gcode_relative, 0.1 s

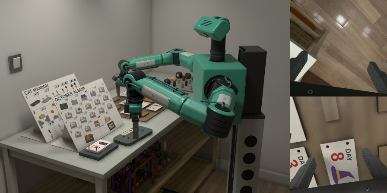R 532 -557 71, 1 0 -100, 85 -52 1, 85. L 457 406 252, 0 0 -100, 0 100 0, 110. Base. Camera 453 1839 876, -2 -95 -32, -100 2 0

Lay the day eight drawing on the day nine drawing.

T1 G91 G1 X-1.1 Y-1.2 Z-7.0
